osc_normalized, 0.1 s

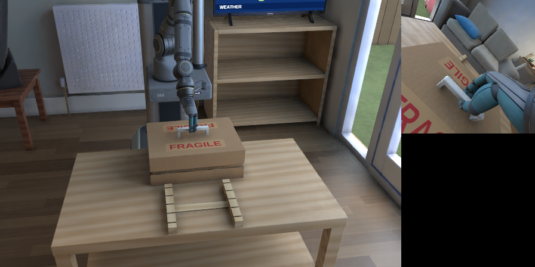R 523 54 600, 1 1 -100, 100 4 1, 10, tips 13 27 104, 17 49 105, 3 49 105. Base. Camera 1703 -87 1256, -86 13 -49, 14 99 0

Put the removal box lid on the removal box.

[-0.003, -0.003, -0.021, 0.000, 0.000, 0.000, 1.00, 0.000, 0.000, 0.000, 0.000, 0.000, 0.000, 0.000, 0.000, 0.000, 0.000, 0.000, 0.000]
